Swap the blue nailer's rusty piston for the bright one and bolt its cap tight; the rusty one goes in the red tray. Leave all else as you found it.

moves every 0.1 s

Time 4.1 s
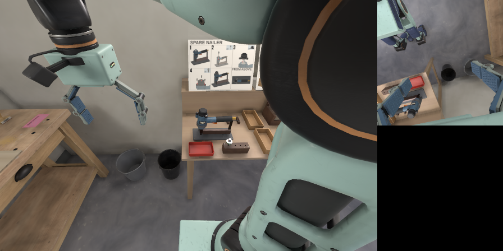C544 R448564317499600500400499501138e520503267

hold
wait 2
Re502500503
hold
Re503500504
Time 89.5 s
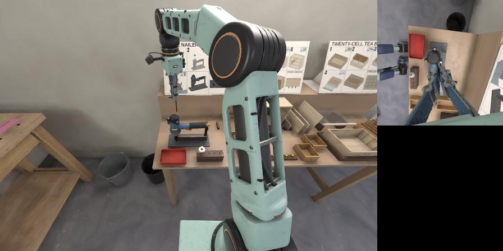C544 R480586387500600500472500596003e521520309

R501501503500557500500
R501503503501557500500
R501504502501554499500
R500506501500534499500
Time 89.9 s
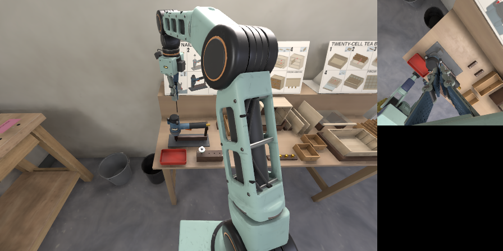C544 R481588388500600500548500588003e517520308

R500507500500512500500
hold
R501501500
R500500500500500500500
hold
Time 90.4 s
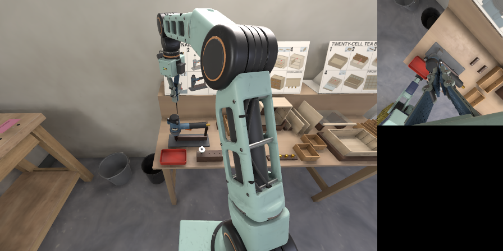C544 R481589388500600500552500585003e517520308

R500501500
R500504501
R500507501
R500506501
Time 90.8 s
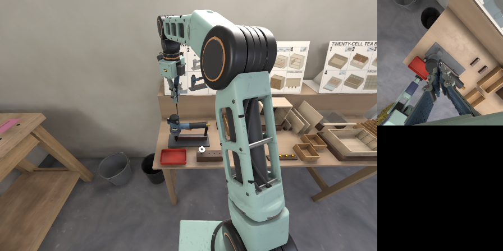C544 R481591388500600500552500585003e517520308

R500504500
R500504500
R500505500
R500504500
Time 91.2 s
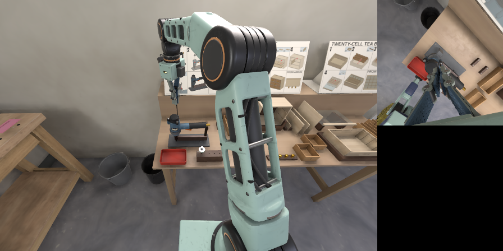C544 R481593388500600500552500585003e517520308

hold
hold
R500501500500476500500e507501503
R499501499500451500500
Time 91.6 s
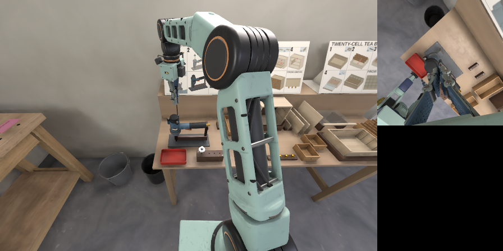C544 R481593388500600500530500595003e518520309

R500502498499441501500
R500502498499440501500
R501502499499439501500
R501502499500439501500
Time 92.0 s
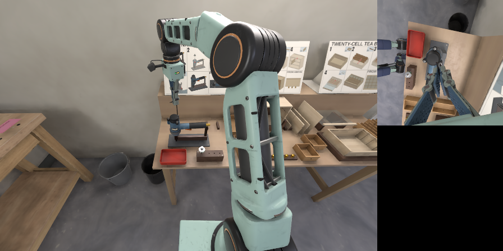C544 R481593387500600500444500583003e522521310

R501502499500440501500
R501502500500440500500e512502505
R502502501499440500500
R502502501499440501500
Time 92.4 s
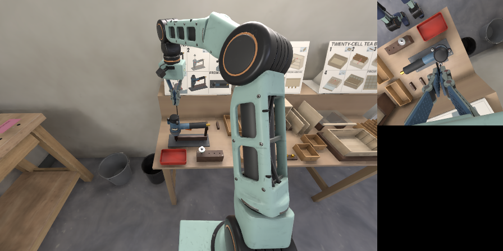C544 R482593387500600499400501509003e526521311

R502502501500440501500
R502502502500439501500
R501502503499440501500
R501502503499440501500e513507509
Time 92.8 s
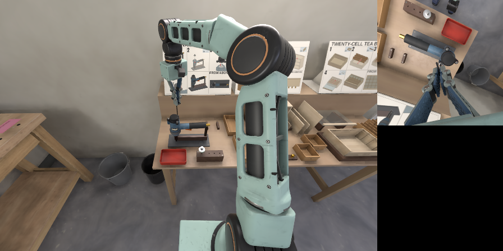C544 R483593387500600499423500436003e530523314

R500502503500440501500
R500502503500440501500
R499502503500440501500
R499502503500439502500
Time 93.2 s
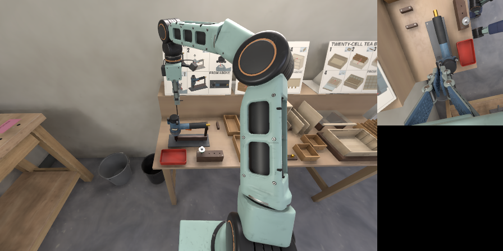C544 R483593388501600500502500400003e534526317

R499502502499441502500e512511510
R498502502499440501500
R497502502499440501500
R498502502499439501500
